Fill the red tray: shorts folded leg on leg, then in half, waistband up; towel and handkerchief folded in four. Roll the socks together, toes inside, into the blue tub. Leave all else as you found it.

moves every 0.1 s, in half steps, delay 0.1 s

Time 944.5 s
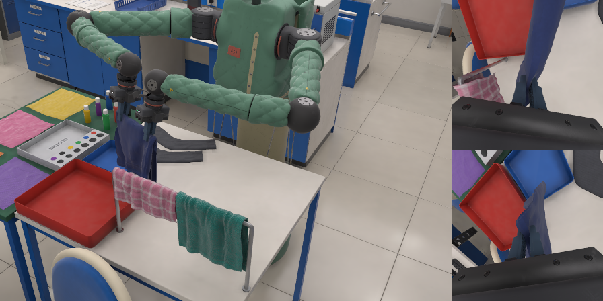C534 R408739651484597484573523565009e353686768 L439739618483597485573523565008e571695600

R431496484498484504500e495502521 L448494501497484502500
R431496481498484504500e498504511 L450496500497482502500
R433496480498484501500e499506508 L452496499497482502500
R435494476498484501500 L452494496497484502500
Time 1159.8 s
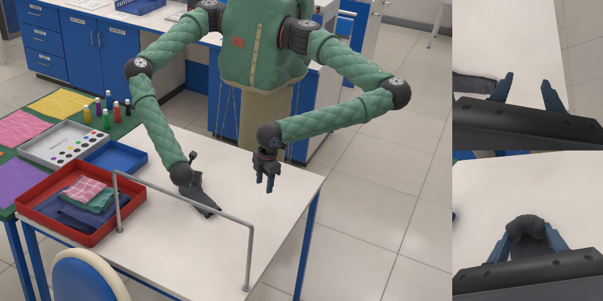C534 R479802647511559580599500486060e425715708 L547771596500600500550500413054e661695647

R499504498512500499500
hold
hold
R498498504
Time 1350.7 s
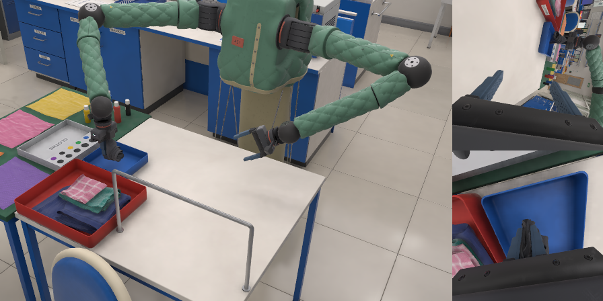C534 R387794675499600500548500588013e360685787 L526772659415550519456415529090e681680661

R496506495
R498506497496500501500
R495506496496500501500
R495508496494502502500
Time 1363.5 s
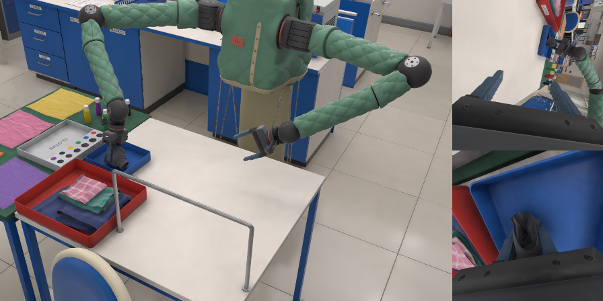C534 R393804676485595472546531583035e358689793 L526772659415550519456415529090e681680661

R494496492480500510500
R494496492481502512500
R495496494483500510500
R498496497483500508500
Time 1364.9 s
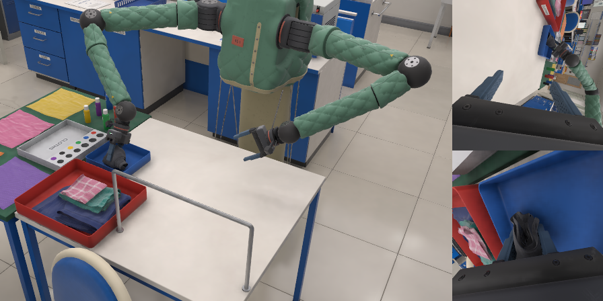C534 R392804675475585454541553574035e357695800 L526772659415550519456415529090e681680661

R501496504502500499505e504496482
R502496506503500498515e502488483
R504496509508500497500e502488483
R506494511509500496530
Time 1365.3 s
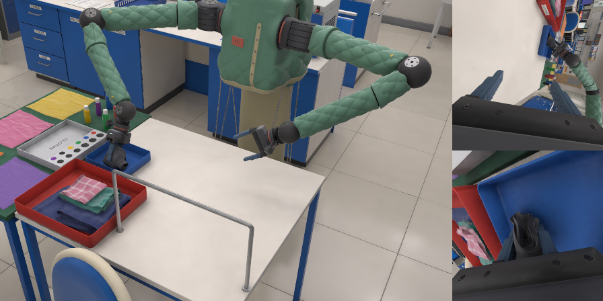C534 R392804676476587456542550576035e357693799 L526772659416550519456415529090e681680661

R507496512512500493500
R508498514517500492540
R508496514518500491532
R506496515517500490521
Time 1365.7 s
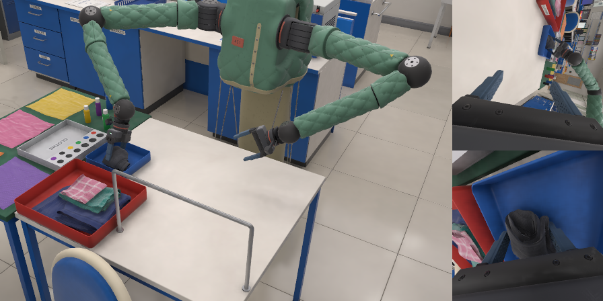C534 R394804678481592466545539581082e357690797 L526772659415550519456415529090e681680661

R505498514516500491500
R504498512514500492506
R504496509511500494500
R503498508508500497500
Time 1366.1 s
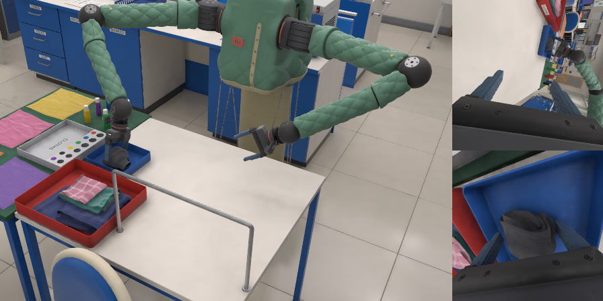C534 R395804681487596476547528584098e357688795 L526772659415550519456415529090e681680661

hold
hold
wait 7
R501492504502500499507
R502486506502500499512
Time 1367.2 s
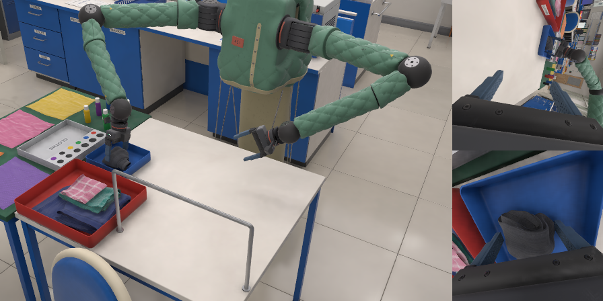C534 R395803681487597478547526585098e358688795 L526772659415550519456415529090e681680661

R502480509
R501474512502500499500e500488500
R502466513505500496500e502482496
R501460514505500496500e502482499
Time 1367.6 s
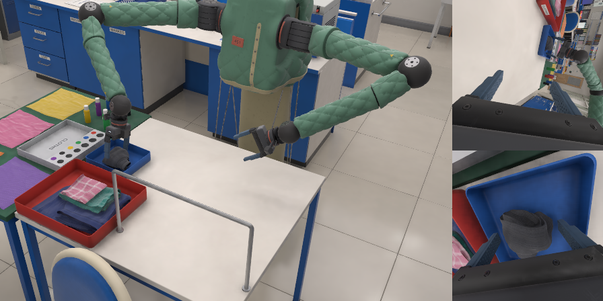C534 R396798683489597479547523585110e357684797 L526772659415550519456415529090e681680661

R499458516505500496500
R495454514505500496500
R495458514505500496500
R496460511505498496500
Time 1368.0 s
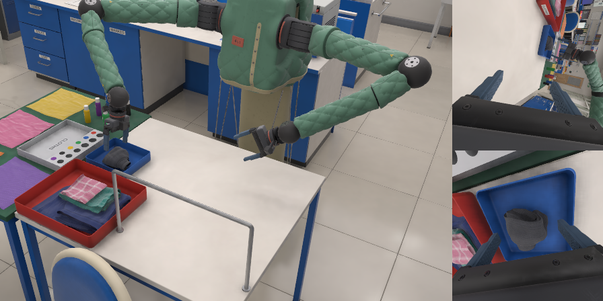C534 R395789685491598483548519586110e357681801 L526772659415550519456415529090e681680661

R496470508504500499500
R498478507503500500500
R499488506502500499500
hold
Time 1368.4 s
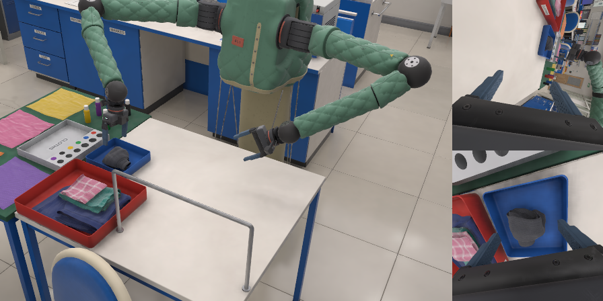C534 R395785686492599485548517586110e356679803 L526772659415550519456415529090e681680661

hold
hold
R504488505
R512478509e502490493
R518464514502502499500e504482492
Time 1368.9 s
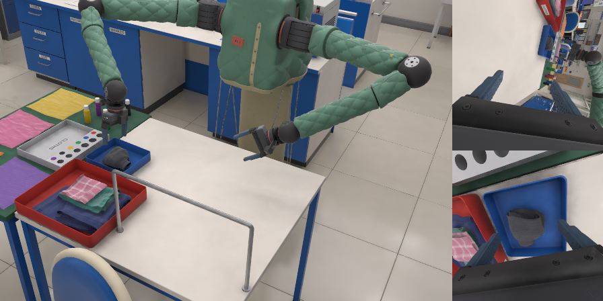C534 R396783687492599485547517586110e356678804 L526772659416550519456415529090e681680661

R525454517502504499500
R533450521502504499500
R541452525503504498500
R545460527503506498500
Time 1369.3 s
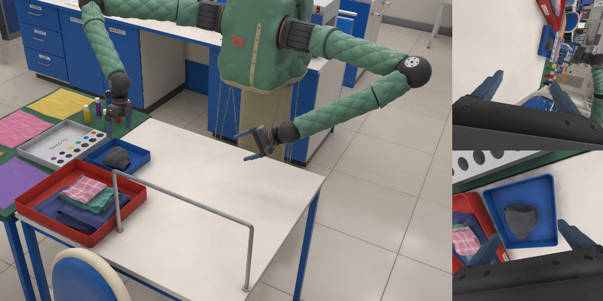C534 R401774690493599487550515585110e357674806 L526772659415550519456415529090e681680661

R547470527503506498500
R551478529503506498500e504490485
R557482533503508498500e504488485
R559484533502508499500e504492482
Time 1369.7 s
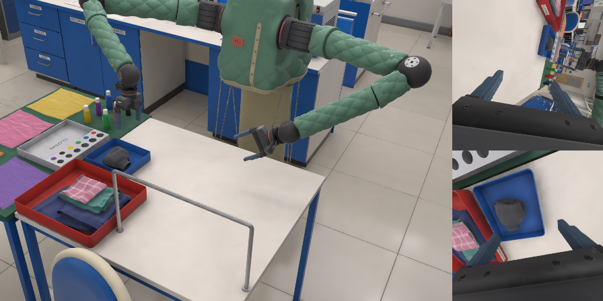C534 R412769696494599489554513583110e357671806 L526772659415550519456415529090e681680661

R562484534502508499500e505496479
R565484534503508498500e503494478
R565490534502508496500e507496472
R564492532502506496500
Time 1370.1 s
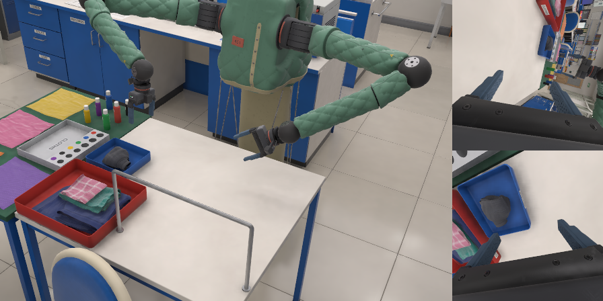C534 R425766703494599491559511580110e358669803 L526772659415550519456415529090e681680661

R556494528502504499500
R542498523502504499500
R530498517
R516498511
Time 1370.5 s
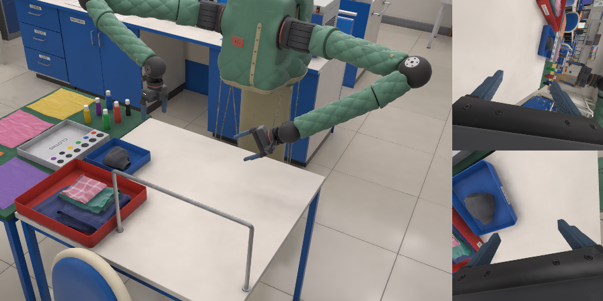C534 R436765708495600492562509578110e358669800 L526772659415550519456415529090e681680661

hold
hold
hold
hold
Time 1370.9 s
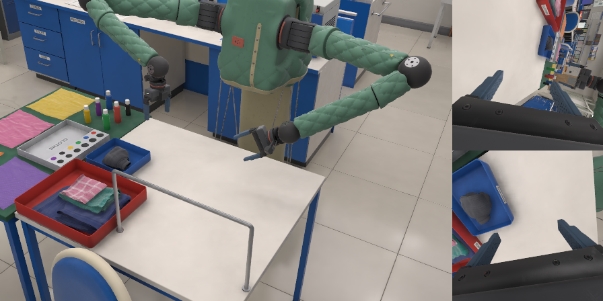C534 R437765708495600492562509578110e358669799 L526772659415550519456415529090e681680661

hold
hold
hold
hold
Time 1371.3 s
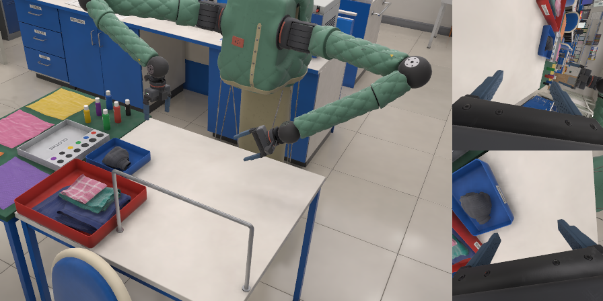C534 R437765708495600492562509578110e358669799 L526772659415550519456415529090e681680661

hold
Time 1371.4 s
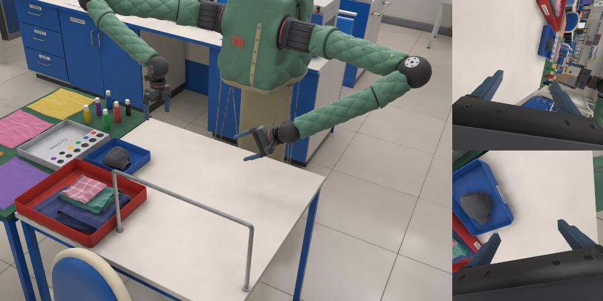C534 R437765708495600492562509578110e358669799 L526772659415550519456415529090e681680661

hold
hold
hold
hold
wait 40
done
